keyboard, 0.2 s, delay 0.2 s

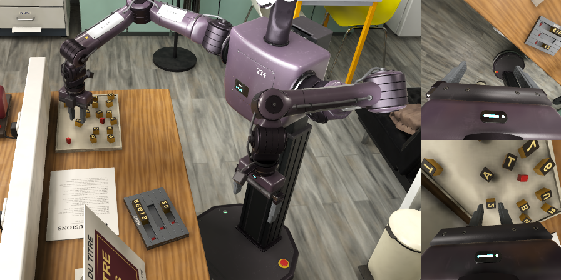R -374 1164 1460, 0 100 0, 94 0 -33, 33. L 201 903 849, 0 100 0, -67 0 74, 110. Base. Camera 2029, 6 64 77, 99 -10 0

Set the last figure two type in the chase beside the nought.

R> f4
